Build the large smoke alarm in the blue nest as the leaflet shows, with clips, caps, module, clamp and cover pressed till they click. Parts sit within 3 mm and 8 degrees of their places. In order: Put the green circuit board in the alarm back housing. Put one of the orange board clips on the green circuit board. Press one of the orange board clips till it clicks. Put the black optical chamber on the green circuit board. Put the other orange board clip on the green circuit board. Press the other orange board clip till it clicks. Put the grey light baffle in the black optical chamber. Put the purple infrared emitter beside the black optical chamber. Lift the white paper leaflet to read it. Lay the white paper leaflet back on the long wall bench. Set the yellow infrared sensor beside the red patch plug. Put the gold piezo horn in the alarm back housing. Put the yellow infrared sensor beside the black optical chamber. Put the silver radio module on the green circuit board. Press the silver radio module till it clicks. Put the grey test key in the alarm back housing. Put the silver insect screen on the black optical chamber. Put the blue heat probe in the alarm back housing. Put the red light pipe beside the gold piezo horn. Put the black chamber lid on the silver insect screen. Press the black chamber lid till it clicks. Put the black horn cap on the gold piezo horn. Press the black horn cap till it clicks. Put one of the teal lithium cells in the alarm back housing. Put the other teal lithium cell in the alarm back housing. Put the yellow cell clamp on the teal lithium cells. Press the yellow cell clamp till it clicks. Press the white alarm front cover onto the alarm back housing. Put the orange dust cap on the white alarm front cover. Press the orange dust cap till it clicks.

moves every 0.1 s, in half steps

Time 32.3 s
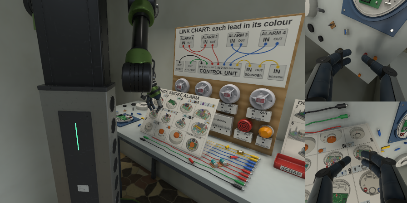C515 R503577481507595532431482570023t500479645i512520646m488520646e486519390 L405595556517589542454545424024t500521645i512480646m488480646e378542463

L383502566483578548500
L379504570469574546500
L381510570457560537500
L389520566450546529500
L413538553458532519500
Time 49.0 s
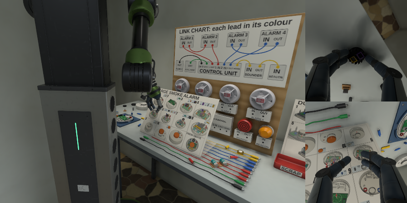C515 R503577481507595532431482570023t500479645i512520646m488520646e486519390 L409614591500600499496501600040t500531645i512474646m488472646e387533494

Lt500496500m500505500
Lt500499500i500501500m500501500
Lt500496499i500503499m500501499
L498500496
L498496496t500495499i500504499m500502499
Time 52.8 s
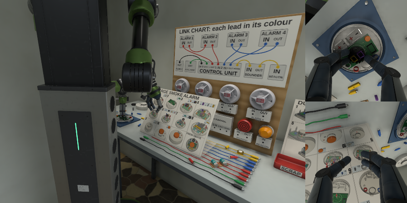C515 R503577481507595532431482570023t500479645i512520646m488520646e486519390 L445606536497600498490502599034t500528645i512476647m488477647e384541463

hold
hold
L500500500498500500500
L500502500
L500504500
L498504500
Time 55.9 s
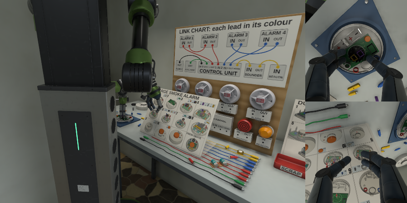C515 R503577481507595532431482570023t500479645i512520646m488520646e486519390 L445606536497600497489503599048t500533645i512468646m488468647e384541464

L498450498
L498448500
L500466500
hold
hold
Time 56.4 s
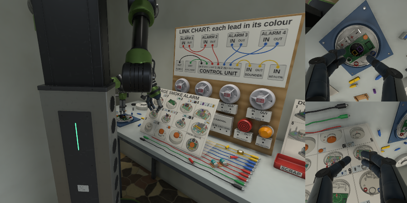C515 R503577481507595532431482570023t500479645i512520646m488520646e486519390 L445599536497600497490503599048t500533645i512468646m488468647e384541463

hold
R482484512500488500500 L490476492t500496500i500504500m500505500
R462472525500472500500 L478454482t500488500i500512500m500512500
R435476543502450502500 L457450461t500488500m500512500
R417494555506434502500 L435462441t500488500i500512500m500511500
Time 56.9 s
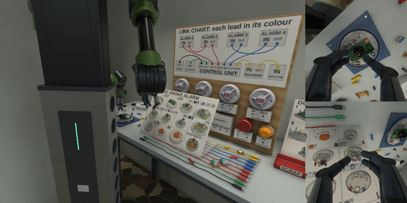C515 R495574486500594533419481555023t500479645i512520646m488520646e496520392 L441592532497600497490503599028t500523646i512477646m488478647e381542461

R397512568502422500500 L413478423t500495500i500505500m500506500
R383522578496416498500 L401486412t500496500i500505500m500504500
R373528586488416494500 L393490406t500495498i500503499m500505498
R369530588482418492500 L390492404t500498500i500502500m500501500
R369530588482418490500 L390492404
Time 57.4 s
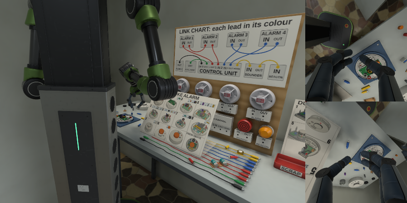C515 R469579503486597521401486498023t500479645i512520646m488520646e509533417 L419589512497600497490502599015t500516645i512483646m488484646e359539442

R369528588484418490500 L393494404t500501501
R371528588488416490500 L401500410
R371528586490414490500 L413512421
R373530586494412490500 L437534443498500502500
R373530586496412490500 L463550465
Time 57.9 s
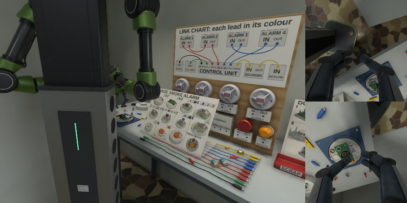C515 R440586522487599503422491438023t500479645i512520646m488520646e493542445 L400592495497600497490503599017t500517646i512483646m488483647e338528426

R373530588498412492500 L484544484
R373530588500412492500
R373532588502412492500
R373532584502412492500
R381538580504418492500
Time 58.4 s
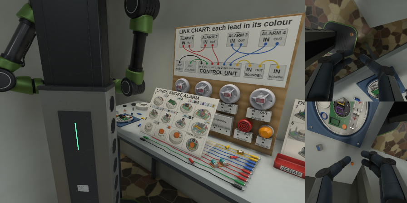C515 R411593541496600495477494403023t500479645i512520646m488520646e473540464 L399597494497600496490503599017t500517646i512483646m488483647e336527425

R391544572504426494500
R417560555504442496500
R445566537504460498500
R474552518504478502500
hold
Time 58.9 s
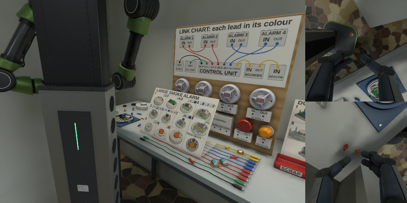C515 R396605551501600497512497401023t500479645i512520646m488520646e460535477 L399597494497600496490503599017t500517646i512483646m488483647e336527425

hold
hold
hold
hold
R502500498
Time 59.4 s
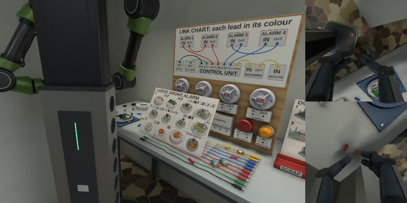C515 R396605551500600497513497401023t500479645i512520646m488520646e460535476 L399597494497600496490503599017t500517646i512483646m488483647e336527425

R504500498
R504500500 L504498498
hold
hold
hold
R502510496t500503500i500496500m500496500
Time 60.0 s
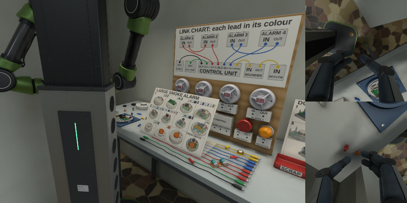C515 R396606551500600497513497401023t500479645i512520646m488520646e460535476 L399597494497600496490503599017t500517646i512483646m488483647e336527425

R502522496t500504499i500497499m500497499
R500532496500500498500t500516494i500488496m500488496
R500534496t500503499i500497499m500497499
R500532496t500513495i500489497m500489497
R502526496t500494503i500504502m500504502
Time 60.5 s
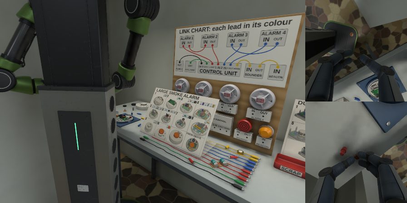C515 R396613551501600497512497401002t500491642i512510644m488510644e459534478 L399597494497600496490503599017t500517646i512483646m488483647e336527425

R502516498t500504499i500497499m500497499
Rt500492504i500506503m500506503
Ri500505502m500505502
Rt500493503i500505502
Rm500502501
Rt500501501i500496500m500496500
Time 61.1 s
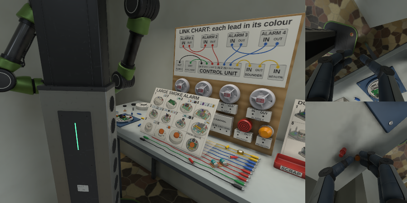C515 R396614551501600497512497401013t500485645i512516647m488516647e458534478 L399597494497600496490503599017t500517646i512483646m488483647e336527425

R502502498t500503501i500495500m500495500
Rt500504501i500495500m500494500
Rt500505500i500495500m500495500
Rt500506500i500495500m500495500
Rt500506500i500495500m500494500
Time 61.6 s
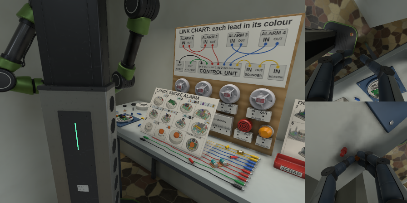C515 R396614551501600498512498401004t500489646i512510647m488509647e458534478 L399597494497600496490503599017t500517646i512483646m488483647e336527425

Rt500502499i500498499m500498499
Rt500502498
hold
R504500496
R504492496
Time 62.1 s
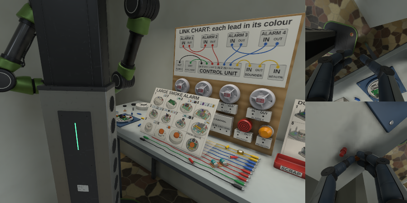C515 R396614551501600498512498401003t500489645i512510647m488509647e458534478 L399597494497600496490503599017t500517646i512483646m488483647e336527425

R504482496
R502470498
R502460498
R502456498
R500466498
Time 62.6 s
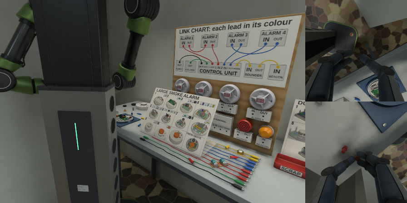C515 R396608551501600498512497401003t500489645i512510647m488509647e460535476 L399597494497600496490503599017t500517646i512483646m488483647e336527425

hold
hold
R502498498
hold
R504496498500502500500
R514478494500510500500
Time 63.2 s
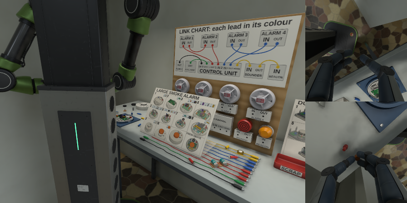C515 R396605551501600497512497401003t500489645i512510647m488509647e460535476 L399597494497600496490503599017t500517646i512483646m488483647e336527425

R528460486500520500500
R556458473500540502500
R585470457498560502500
R611484446496578502500
R625492440496588500500
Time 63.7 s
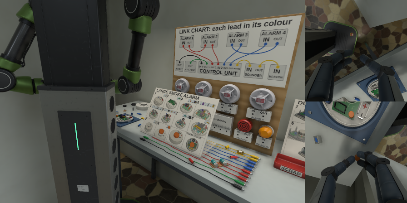C515 R412599543498600496473496404003t500489645i512510647m488509647e468539469 L399597494497600496490503599017t500517646i512483646m488483647e336527425

R633496438496594500500
R635496438498598500500
R633496436498596502500
R629498438498592502500
R613508446496582502500
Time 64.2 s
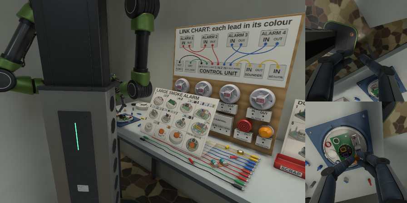C515 R441598530493600498417493445003t500489645i512510647m488509647e483542456 L399597494497600496490503599017t500517646i512483646m488483647e336527425

R593522455496568500500
R560538471498544500500
R532546485498522498500
R512536492500508498500
hold
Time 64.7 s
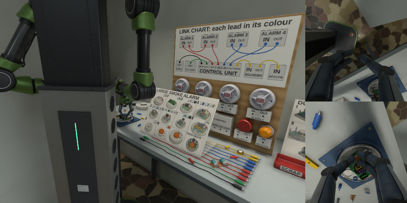C515 R451605526493600498405492469003t500489645i512510647m488509647e487542450 L399596494497600496490503599017t500517646i512483646m488483647e336527425

hold
hold
R500502500498500500500
R498502500
R496504500
R498504498
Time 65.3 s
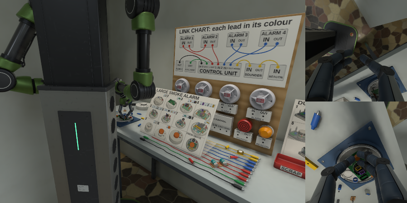C515 R451606526493600498405492469003t500489645i512510647m488509647e487542451 L399596494497600496490503599017t500517646i512483646m488483647e336527425

R500506498
R500506498500498502500
R500508498
R500508500
R502506500
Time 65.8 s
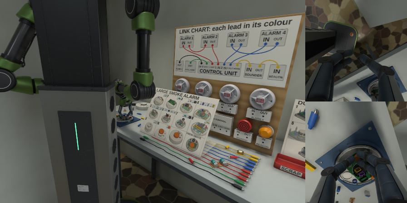C515 R450608526492600497405492468003t500489645i512510647m488509647e487542451 L399596494497600496490503599017t500517646i512483646m488483647e336527425

hold
hold
R500500498
hold
hold
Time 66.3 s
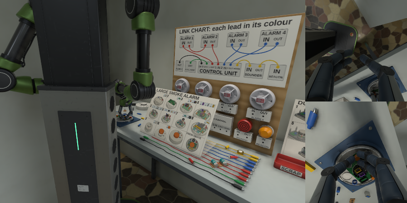C515 R450608526492600497405492468003t500489645i512510647m488509647e487542451 L399596494497600496490503599017t500517646i512483646m488483647e336527425

hold
Rt500501500
Rt500499500i500499500m500500501
Rt500498500i500502500m500502500
Rt500497500i500503500m500503500
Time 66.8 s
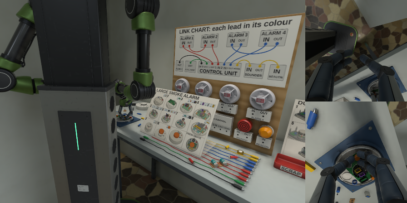C515 R450608526492600497405492468005t500488645i512510647m488510647e487542451 L399596494497600496490503599017t500517646i512483646m488483647e336527425

Rt500496500i500504500m500504500
Rt500498500
Rt500499500m500503500
hold
R500490498t500499500i500501500
R500474498
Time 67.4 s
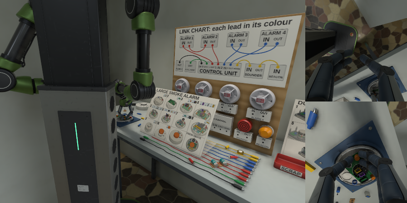C515 R450608526492600497405492468012t500485645i512514647m488514647e487542451 L399597494497600496490503599017t500517646i512483646m488483647e336527425

R490468496498502502500
R476478490498502506500
R470492488
R480498490498500504500
hold
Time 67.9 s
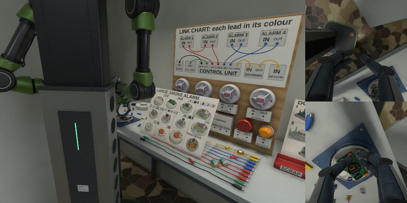C515 R446604524490599496405489469013t500484645i512515647m488514647e487542451 L399597494497600496490503599017t500517646i512483646m488483647e336527425

hold
hold
R500504500
R500508500
R502510500
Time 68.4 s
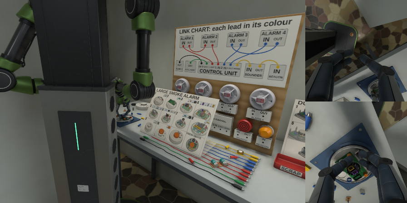C515 R446605524489599496406488469013t500484645i512515647m488514647e486542452 L399596494497600496490503599017t500517646i512483646m488483647e336527425

R502510500
R504510500
R502512500
R502514500
R502516498500500502500t500497502
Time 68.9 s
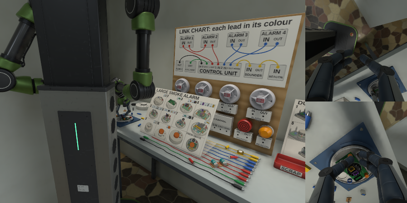C515 R446606524489599496406489469010t500487644i512515647m488514647e486542452 L399596493497600496490503599017t500517646i512483646m488483647e336527425

R502518498
R500520498t500495503
R500522498t500494504
R500524498t500492504
hold
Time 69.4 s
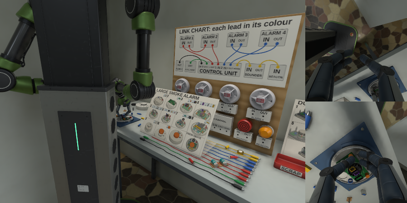C515 R447606524489599497405489469008t500489643i512515647m488514647e486542451 L399596493497600496490503599017t500517646i512483646m488483647e336527425

Rt500490505
R500524498t500489505
Rt500487506
R500524500t500486506
R498522500t500485506
R496522498t500485506
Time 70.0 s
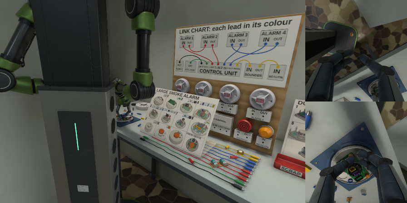C515 R447606524489599497405489469008t500489644i512515647m488514647e486542452 L399596493497600497490503599017t500517646i512483646m488483647e336527425

R494520498t500484506
R496506498t500483506
R498490498
R500472498t500485505
R504458498t500488503
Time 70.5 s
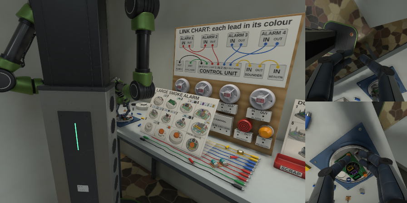C515 R446604524489599496406488469022t500475649i512515647m488514647e486542451 L399597494497600496489503599017t500517646i512483646m488483647e336527425

R502462498t500502499
Rt500510497
Rt500512496
hold
hold
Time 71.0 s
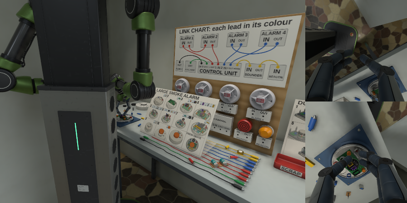C515 R446599524489599496406488469014t500483646i512515647m488514647e487542451 L399596494497600496490503599017t500517646i512483646m488483647e336527425

hold
R502500500
R502500500
hold
R500500500
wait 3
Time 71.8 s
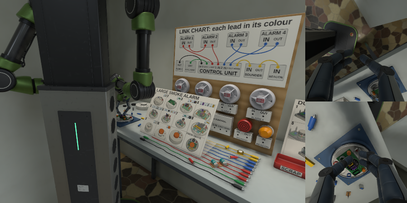C515 R446599524489599496406488469013t500484646i512515647m488514647e487542451 L399596494497600496490503599017t500517646i512483646m488483647e336527425

R508472502500496500500t500497500i500504500m500504500 L508480516500496500500
R516444508500488498500t500495500i500505500m500506500 L517462536500490498500
R538428519502470496500i500505500 L533462569500482498500
R560428531504452494500 L545478595500474498500
R583428543504434494500 L556494619500468498500
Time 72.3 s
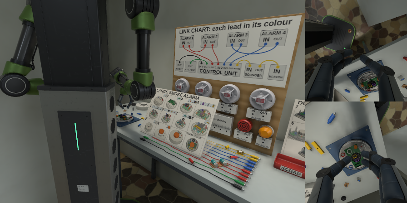C515 R453587528491599495414490451023t500479646i512520647m488520647e487542450 L405591506499600496478504597017t500517646i512483646m488483647e347533428

R599428554506422492500 L562502633500464498500
R609426558508416492500 L564504639500464496500
R609428558510414492500 L564504641502464496500
R601434552510418494500 L562504641502464496500
R589452545510428494500 L562504641502462498500
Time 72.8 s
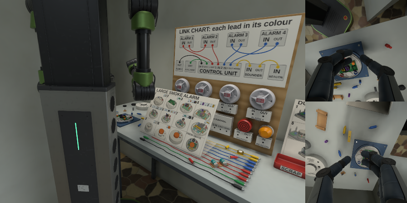C515 R476572541498600497459496409024t500479646i512520647m488520647e488542447 L419593538503600496452505588017t500517646i512483646m488483647e373542452

R565490533508448496500 L562504641502462498500
R542528521506466496500 L564504639502462498500
R520534508 L564504639504462496500
R508522500 L562504637504464496500
R502506498502498500500 L558508633504464496500
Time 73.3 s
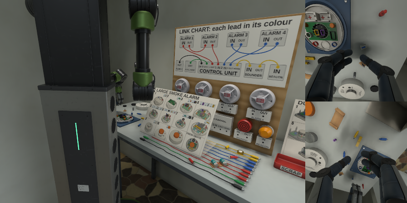C515 R483575545500600500478500402024t500479646i512520647m488520647e487542445 L433594569506600498429506570017t500517646i512483646m488483647e393537482

L554518621504468498500
R498498498 L543540593502476498500
L527554560502484498500
L512546528
R498498496
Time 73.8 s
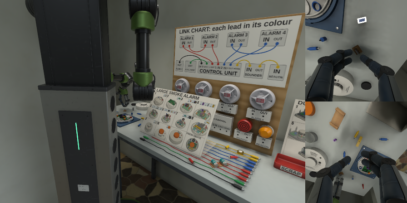C515 R483575545500600500478500402024t500479646i512520647m488520647e487542444 L440603586507600500420506559017t500517646i512483646m488483647e406523504

hold
L498500496
hold
hold
hold
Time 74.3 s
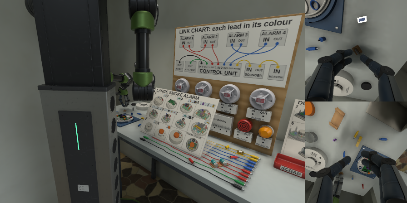C515 R483575545500600500478500402024t500479646i512520647m488520647e487542444 L440603586507600500420506559017t500517646i512483646m488483647e406523505

R498498498
R496498498 L496498498
hold
hold
hold
hold
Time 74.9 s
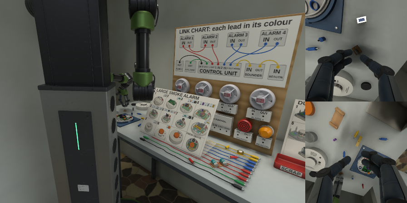C515 R483575545500600500478500402024t500479646i512520647m488520647e487542444 L440603586507600500420506559017t500517646i512483646m488483647e406523504

L498512498500498500500t500499500m500501500
L498524496t500494498i500504499m500505498
L498532496t500497500i500503500m500504500
L500534498t500495498i500504499m500504499
L500530498t500489496i500509497m500509497
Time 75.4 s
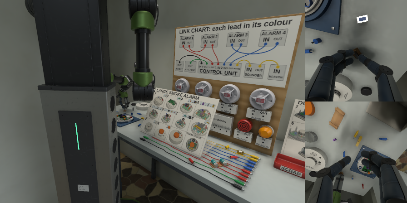C515 R483575545500600500478500402024t500479646i512520647m488520647e487542444 L440609586507600500419506558008t500513644i512487646m488488646e407522506

L498526498t500499500i500501500m500501500
L498514498t500494498i500505498m500505498
L498506498t500506503i500497502m500496502
hold
hold
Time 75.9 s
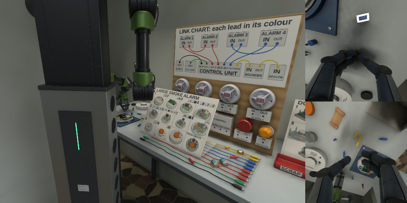C515 R483575545500600500478500402024t500479646i512520647m488520647e487542444 L440612586507600500419506558006t500512645i512488646m488489646e408520508

Lt500502501i500499501
Lt500496500i500503500m500503500
Li500505500m500505500
L498496500t500495500
Lt500495500i500505500m500505500
Lt500499500i500501500m500501500
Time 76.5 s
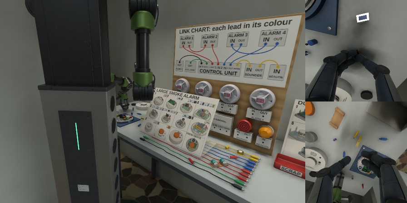C515 R483575545500600500478500402024t500479646i512520647m488520647e487542444 L440612586507600500419506558000t500508645i512493647m488493647e408520508

L498494498t500497499i500503499m500503499
L498488498
L498478498t500497499m500503499
L500470498
L500460498
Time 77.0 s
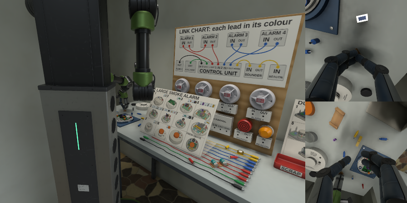C515 R483575545500600500478500402024t500479646i512520647m488520647e487542444 L440609586507600500419506558000t500506645i512495646m488493647e407521507

L500456496m500503499
L498468496
L498482498
hold
hold
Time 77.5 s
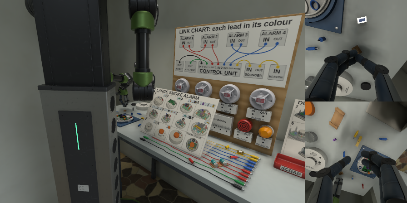C515 R483575545500600500478500402024t500479646i512520647m488520647e487542444 L440603586507600500419506558000t500506645i512495646m488493647e406523505

L500476486500504502500
L501458468500510502500
L503458436500524500500
L506472402500536500500
L508486370500548500500
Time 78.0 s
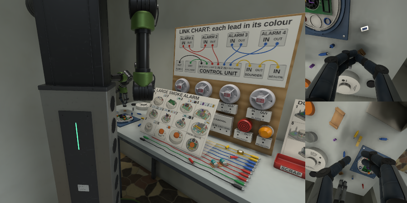C515 R483575545500600500478500402024t500479646i512520647m488520647e487542444 L440597577507600499427505568000t500506645i512495646m488493647e401531494

L510492352500554500500
L510496346498556500500
L510500350498556500500
L510510370498550500500
L508524394498540500500
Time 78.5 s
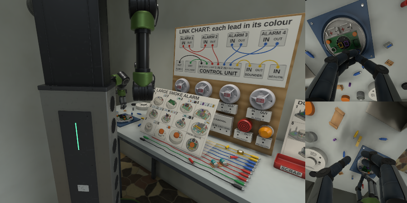C515 R483575545500600500478500402024t500479646i512520647m488520647e487542445 L443596545505600497459505591000t500506645i512495646m488493647e388541469

L505538432498526500500
L501546464
L500536486
hold
hold
